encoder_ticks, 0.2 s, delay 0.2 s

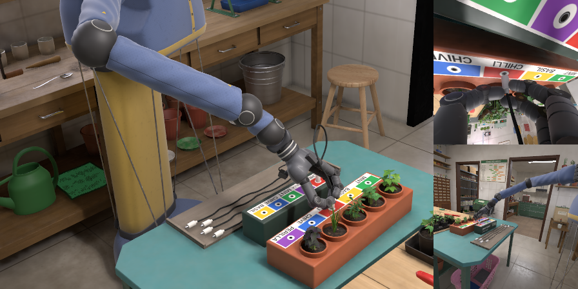R joints 85 59 -114 91 -20 -15 27, 950 -451 888, 66 15 -74, -4 98 17, 0, tips 0 -14 159, 15 14 161, -15 1 157. Torso joints 795. Base. Camera 1501 -1843 1878, -49 73 -47, 85 52 -7
3020,2716,749,3081,1817,1878,2351,0,0,-14,159,15,14,161,-15,1,157,795,0,0,2048

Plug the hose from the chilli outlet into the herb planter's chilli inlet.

3024,2720,753,3088,1808,1876,2353,0,0,-3,153,15,1,155,-15,-1,156,795,0,0,2048
